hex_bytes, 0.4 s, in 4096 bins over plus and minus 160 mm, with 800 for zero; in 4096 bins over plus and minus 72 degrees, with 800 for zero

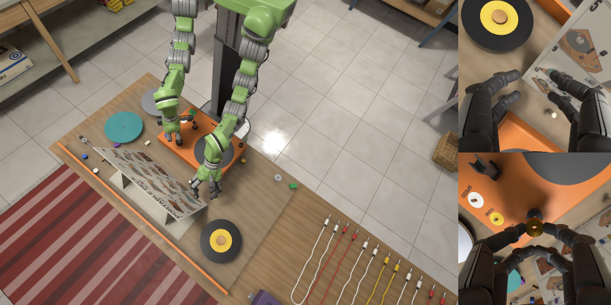R -152 968 533, 0 100 -1, 21 -1 -98, 20, tips 19 -18 146, 18 18 146, -18 5 141, -18 -6 142. L -7 981 278, -15 87 -47, -99 -17 1, 42, tips 18 29 146, 18 -29 146, -18 -30 147, -18 30 147. Base. Camera 1114, 9 90 43, 100 -10 0

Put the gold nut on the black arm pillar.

80380186F800800800F43800800800800800800800800800800800800800800800800800800A9E800800800800800800800800800800800800800800800
